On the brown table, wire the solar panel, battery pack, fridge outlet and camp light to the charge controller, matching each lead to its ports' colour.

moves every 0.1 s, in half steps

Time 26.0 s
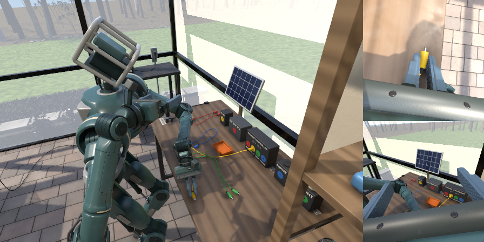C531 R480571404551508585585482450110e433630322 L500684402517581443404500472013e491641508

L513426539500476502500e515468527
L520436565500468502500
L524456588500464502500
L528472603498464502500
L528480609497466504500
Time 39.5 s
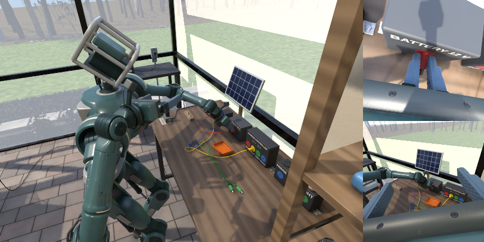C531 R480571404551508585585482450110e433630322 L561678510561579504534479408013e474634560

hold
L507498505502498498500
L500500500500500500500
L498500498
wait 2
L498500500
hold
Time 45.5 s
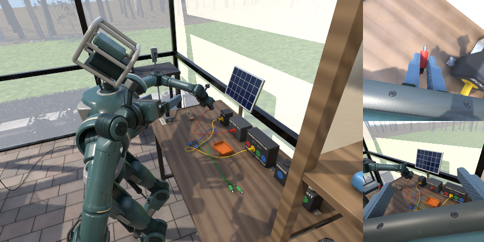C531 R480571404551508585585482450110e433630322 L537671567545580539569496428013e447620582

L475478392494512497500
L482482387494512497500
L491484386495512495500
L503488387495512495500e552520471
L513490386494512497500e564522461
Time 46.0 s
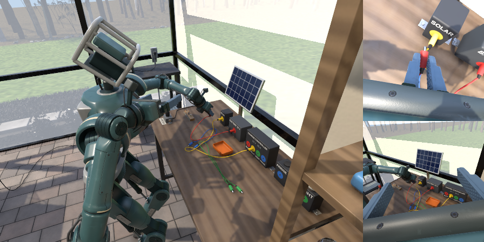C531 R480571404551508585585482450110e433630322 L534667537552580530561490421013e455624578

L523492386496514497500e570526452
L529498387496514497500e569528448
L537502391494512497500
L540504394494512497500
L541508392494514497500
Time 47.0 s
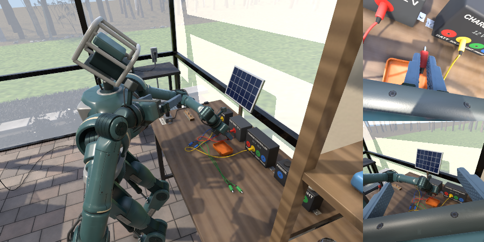C531 R480571404552508585585482450110e433630322 L554673480560579510541480411013e486637543

L551532436494512497500
L555530468494512497500
L550526495496508499500
L539520507496506499500
L522510510
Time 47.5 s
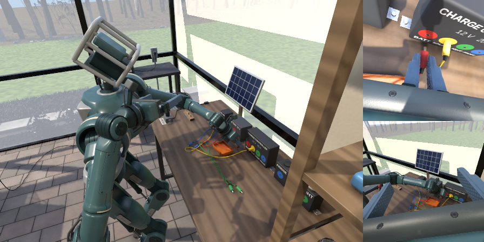C531 R480571404551508585585482450110e433630322 L566679474562578502534476409013e489638534

hold
L502500502
hold
hold
L504498501500502500500
L508498501500504502500
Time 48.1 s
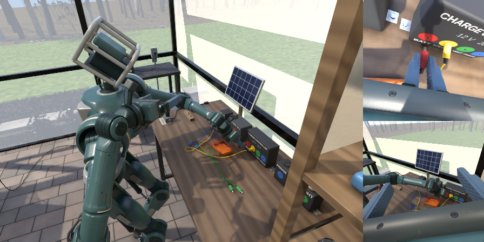C531 R480571404551508585585482450110e433630322 L567679475562578502533476409013e489638534

L509498504
L510498502500502502500
L510498502500502502500
L509498504
L509500504500502500500
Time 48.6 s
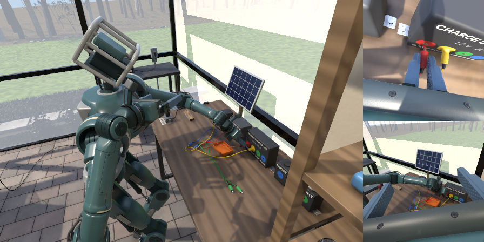C531 R480571404551508585585482450110e433630322 L570679476561579500531476408013e489637534

L509500504e504490501
L509500504
L511500506500498498500
L511498508
L512498510
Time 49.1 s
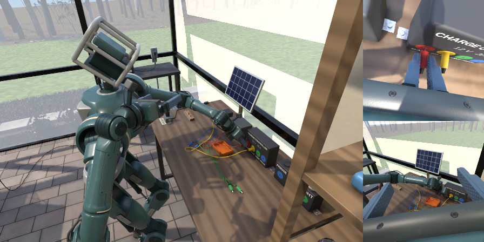C531 R480571404551508585585482450110e433630322 L572679476561579500531476408013e490636533

L516498511503498496500
L518498513
L520498514503496494500
L519498516
hold
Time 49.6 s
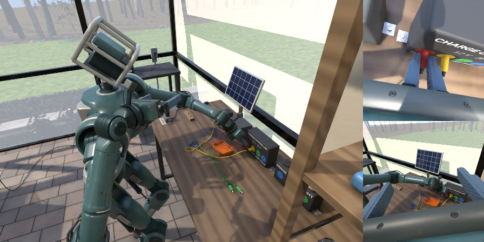C531 R480571404551508585585482450110e433630322 L573679477561579501531477408013e490636533

hold
hold
L507500505500500498500
L498500498500500500500
L496500497
hold
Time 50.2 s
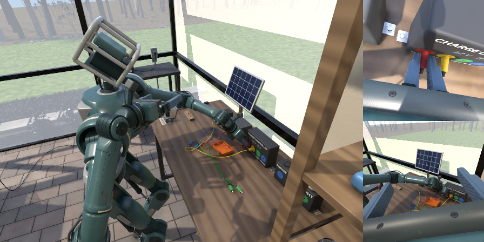C531 R480571404551508585585482450110e433630322 L573679477561579501531477408013e490636533

hold
L498500498500502500515
hold
hold
hold
L492494501
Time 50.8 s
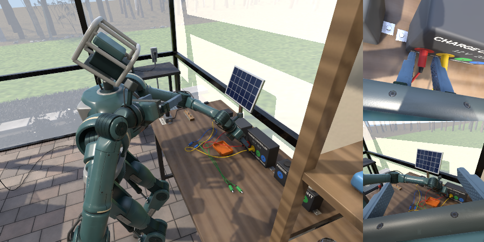C531 R480571404551508585585482450110e433630322 L573679476561579500531477408028e490636533

L482478501
L469464502
L456454506500506500500
L452460505500516502503
L462476505502528502500
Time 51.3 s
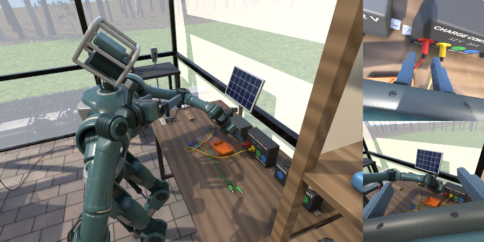C531 R480571404551508585585482450110e433630322 L564670477561579497526477406030e488634540

L471490505504534501500
L474494507504538501500
L472496507504538501500
L470498509504538501500
L468498508502538500500
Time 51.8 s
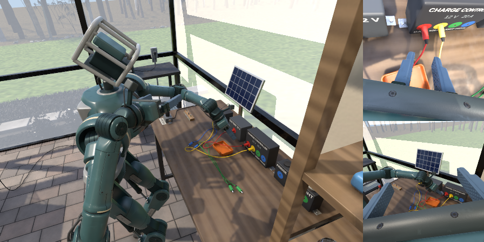C531 R480571404551508585585482450110e433630322 L556668479557580480493480402031e483632552

L470498509502538500500
L470498509504538501500
L470498509504538501500
L468498510502538500500
L468498510502538500500
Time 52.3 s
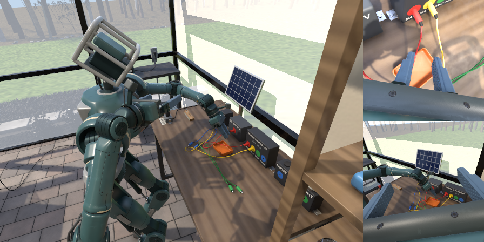C531 R480571404551508585585482450110e433630322 L548667481548580464460483410031e476629561

L468500510502538498500
L468500510502538498500
L468502510502538498500
L468502510502538498500
L468504510502540498500
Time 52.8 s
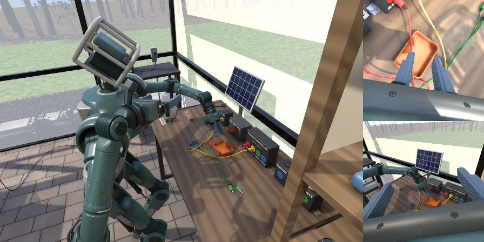C531 R480571404551508585585482450110e433630322 L539667484534580451431486429031e471627567

L467504512502540498500
L467504512502538498500
L468504510502538498500
L468504510503538496500
L467506512501538496500
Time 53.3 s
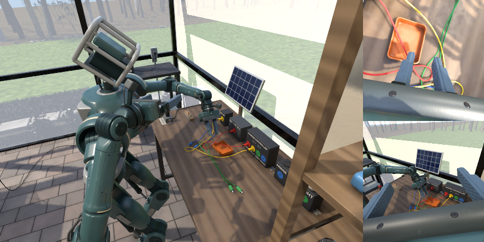C531 R480571404551508585585482450110e433630322 L531668487518581444411489456031e467626570

L467506512500538498500
L469508513500538498500
L469508513500538498500
L467508514500538498500
L467508514501538496500
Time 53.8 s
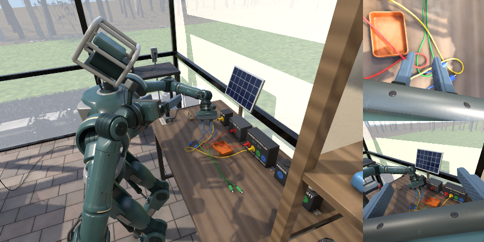C531 R480571404551508585585482450110e433630322 L522670491500581441401492489031e465627571

L467510514501540496500
L467510514498540498500
L469510513498538498500
L469510515498536498500e502496500
L467510514498538498500
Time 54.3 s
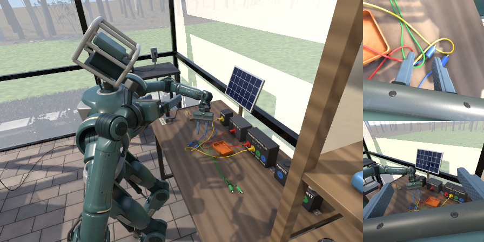C531 R480571404551508585585482450110e433630322 L513673494482581443403496524031e464627572

L469510515498538498500
L469510515498538498500
L469510515498538498500
L471508515498536498500
L475508514498530498500
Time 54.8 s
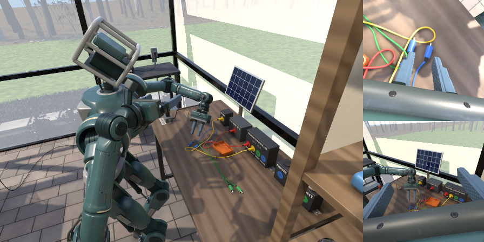C531 R480571404551508585585482450110e433630322 L505675498466581451417499556031e465628571

L482506511500520498500
L489504506500512500500
hold
hold
hold
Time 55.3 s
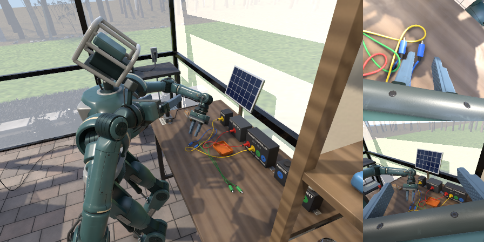C531 R480571404551508585585482450110e433630322 L502676500462581455423500564031e465628571

L492512488
L486526477500498498500
L485538473
L486540477502498500500
L490538486
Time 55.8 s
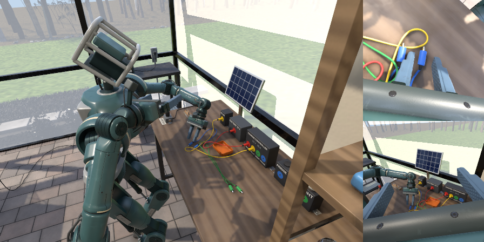C531 R480571404551508585585482450110e433630322 L500683495463581455423500563031e465631570

L497534495500498500469
L500522500
hold
hold
L500500500
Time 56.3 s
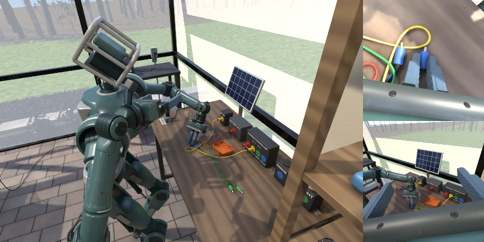C531 R480571404551508585585482450110e433630322 L499688494463581454422500563013e465633569

hold
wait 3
L502486500
L504470499500494500500
L509460494502482500500
L512458490502472502500
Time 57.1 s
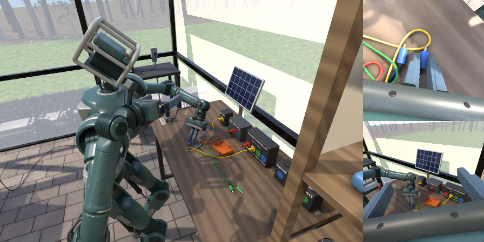C531 R480571404551508585585482450110e433630322 L500683494466581453419499558013e464632570

L519454483502466502500
L526454478502462502500
L531462475501462504500
L533472474500462502500
L536478470500462502500
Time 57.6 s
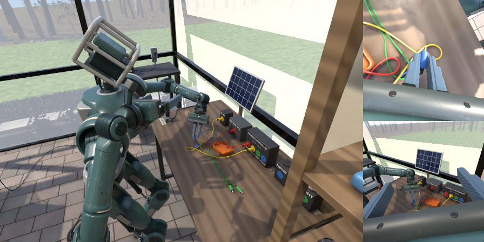C531 R480571404551508585585482450110e433630322 L507672488480581445404496528013e464629571

L536482468500460502500e514492492
L541484465502460502500e521492488
L543486463502462502500e523496484
L546488462499462504500
L546488462499460504500
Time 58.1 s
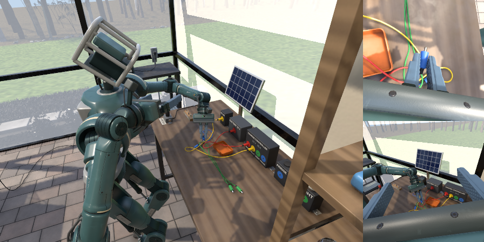C531 R480571404551508585585482450110e433630322 L518668479498581441401493493013e470628567

L545490464500460502500
L545492464500462502500
L543496465500462502500
L543496467498460502500
L543496467498460502500
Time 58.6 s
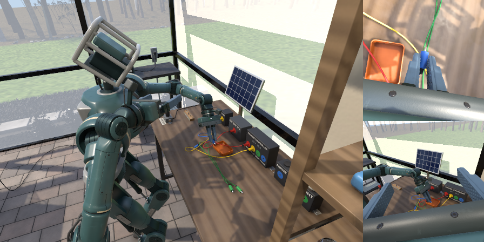C531 R480571404551508585585482450110e433630322 L530666469517580443409490459013e477628561

L545498468498462502500
L545498466498462502500
L543500467498460502500
L543500467498460502500
L543502467498460502500
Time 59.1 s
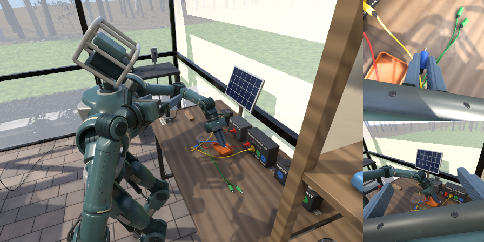C531 R480571404551508585585482450110e433630322 L541666460534580450430486430013e484630551

L542504469498462502500
L540506471498462502500
L542506469498460502500
L543508465496460501500
L543512465496462499500
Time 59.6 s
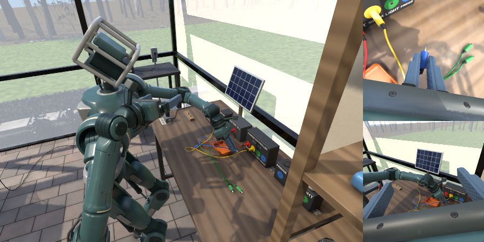C531 R480571404552508585585482450110e433630322 L552668452547580463459483411013e490632537

L542516469496462499500e520504439
L542516469496462499500
L540514471496460499500
L537516476498460500500
L536516480496462499500
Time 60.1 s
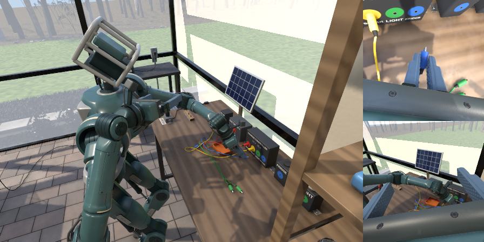C531 R480571404552508585585482450110e433630322 L563672444557579479493480402013e494633520

L539518485496462499500
L544520492496462497500
L544520504496464497500
L543518512496466497500e503486452
L532514514498474500500e505482464
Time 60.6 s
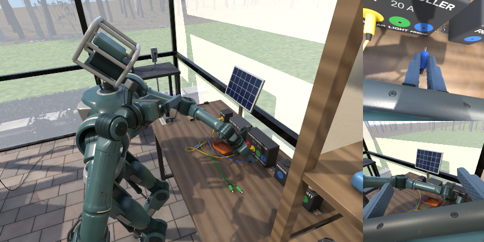C531 R480571404551508585585482450110e433630322 L575678443562579497526476406013e495633504

L521508510498482500500e502486476
L509504506e502494490
L504500503
hold
hold
L500500500
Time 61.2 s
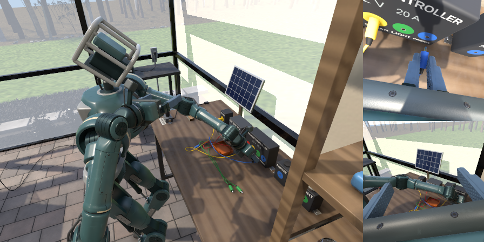C531 R480571404551508585585482450110e433630322 L577679445562579501533476409013e495631501

L504500503500498500500
L509500504500498502500
L512500502500498502500
L512500502500498502500
L511500504
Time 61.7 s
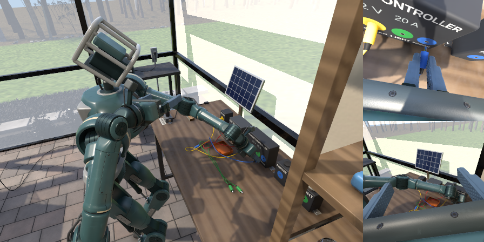C531 R480571404551508585585482450110e433630322 L580679445561579502535476410013e495630499

L511500504
L509500504
L509498504
L511498506500498500500
L511500506
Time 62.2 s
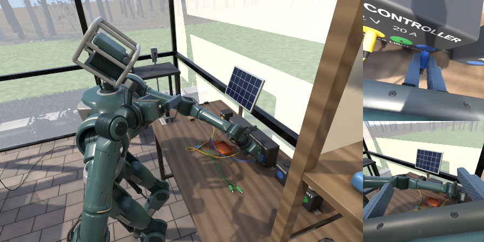C531 R480571404551508585585482450110e433630322 L582679446560580503536476410013e495629497

L511500508500498498500
L512500510
L516500513503498496500
L517500515
L517500517503498494500
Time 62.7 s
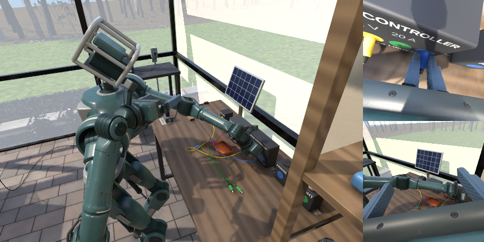C531 R480571404552508585585482450110e433630322 L584679447561580503536476410013e495628496

L517500517
L519500518
L519500518503496496500
hold
hold
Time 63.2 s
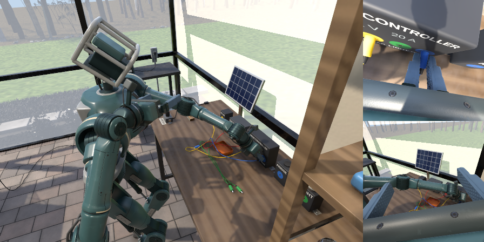C531 R480571404551508585585482450110e433630322 L584679447560580502536476410013e495628495

L507500507503498496500
L498500500500500498500
L496500497500500500500
hold
hold
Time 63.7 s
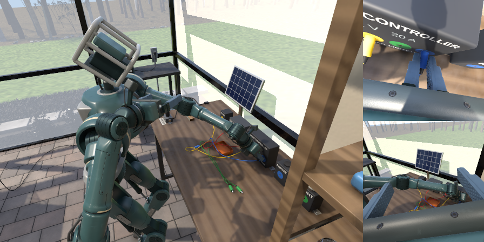C531 R480571404551508585585482450110e433630322 L584679447561580503536476410013e495628496

hold
L496500497500500500515
hold
hold
hold
L500500502
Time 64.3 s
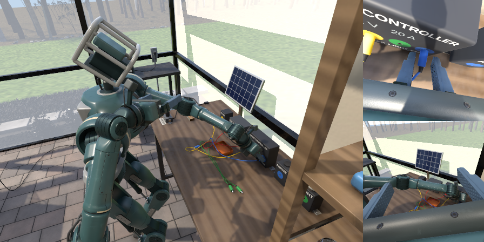C531 R480571404551508585585482450110e433630322 L583679447561579503536476410028e495628496

L490486500
L476472498
L463458493500504500500
L454454487502510500503
L460464484504522503500
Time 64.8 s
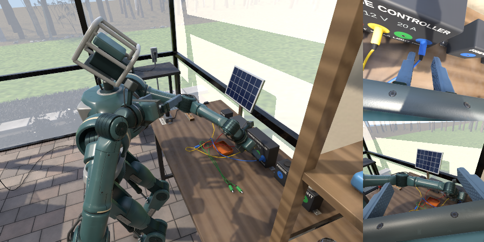C531 R480571404551508585585482450110e433630322 L576671445561579501532476408031e497627504

L471482482504532503500
L477492481504536501500
L476494477506536501500
L474494477506538501500
L474496477506538501500
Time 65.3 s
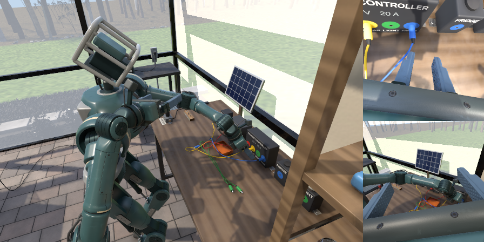C531 R480571404551508585585482450110e433630322 L569668440558580486502481402031e497627511

L474498477504538501500
L474498475504536501500
L474500477504536499500
L474502477504538499500
L473504479506538499500
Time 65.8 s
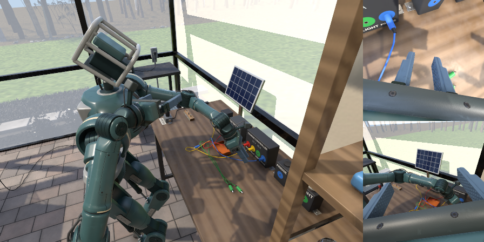C531 R480571404551508585585482450110e433630322 L562667434551581470469485406031e497627515

L472504476504538499500
L472506476505538497500
L473508479505536497500
L475510479504536499500
L475512481504538499500
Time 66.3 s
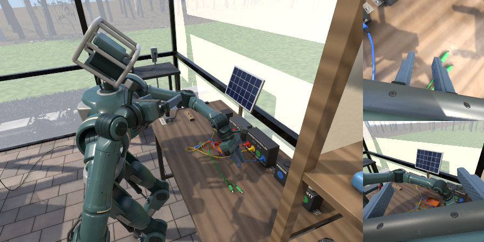C531 R480571404551508585585482450110e433630322 L555669428541581458439490422031e497628517

L473512481503538496500
L473512481503538496500
L473514479503538496500
L473516479503538496500
L473516481503538496500
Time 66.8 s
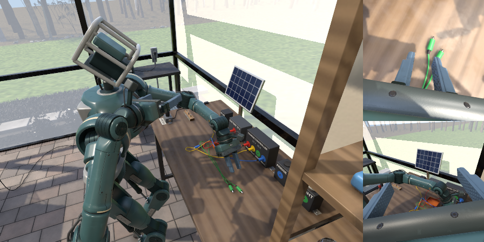C531 R480571404551508585585482450110e433630322 L548672422527581448415495447031e496629516

L473514483503536496500
L473514483501536496500
L477514483501534496500
L482510487501526496500
L487506492500516498500
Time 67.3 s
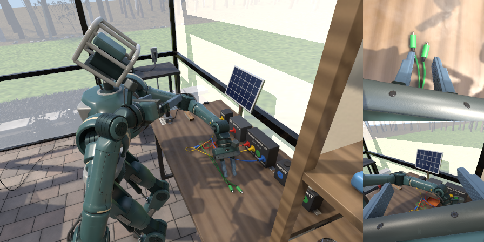C531 R480571404551508585585482450110e433630322 L541676418514581443403499475031e496631514

L493502497500508500500
hold
hold
L502500500
L502502498500500500492
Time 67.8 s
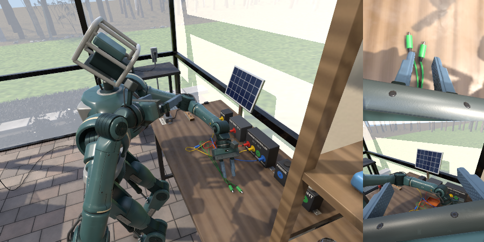C531 R480571404551508585585482450110e433630322 L541676418512581442402499479030e496631514

L505512487
L505526474
L505536471502500498500
L506538477
L505538487
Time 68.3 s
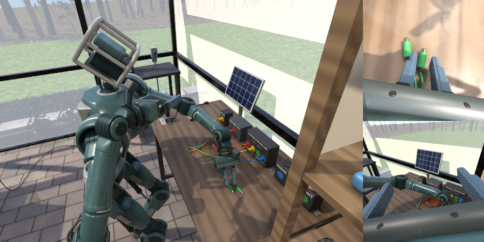C531 R480571404551508585585482450110e433630322 L542684412513581443402500479023e495634506

L503534496500502500477
L500520500
L500508500
hold
hold
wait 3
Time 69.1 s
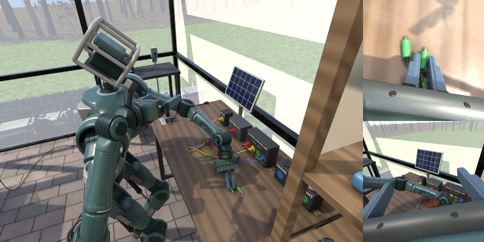C531 R480571404551508585585482450110e433630322 L542687412512581443402500480013e494636505

L502490500500498500500
L502476500500494500500
L506470499498482502500
L509472498497472504500
L511474496499466504500
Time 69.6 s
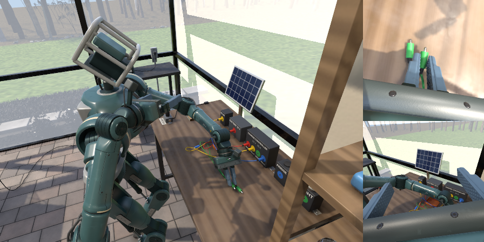C531 R480571404551508585585482450110e433630322 L544682411519581444406498465013e495633506

L513472498499462504500
L512470500497462504500
L513472505495462503500
L514474511495462503500
L514476515497462504500
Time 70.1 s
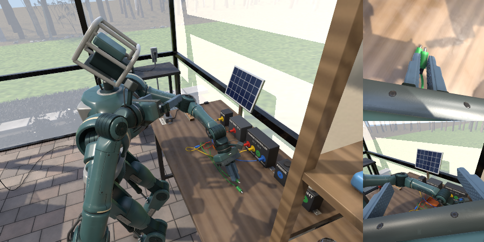C531 R480571404551508585585482450110e433630322 L547674413534580451424493436013e496630507

L513480519497462504500
L511484518495460503500
L510488520495460503500
L510488520495462503500
L510488522493462503500
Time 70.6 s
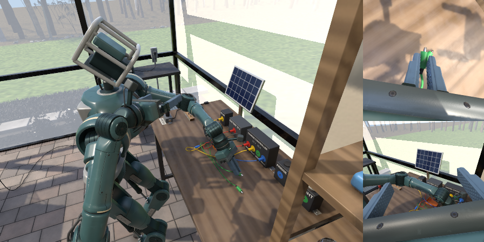C531 R480571404551508585585482450110e433630322 L550671418546580463451488414013e497629508

L509488526494462501500
L509488528496462501500
L509490530496462501500
L509490530494462501500
L509490530494462501500
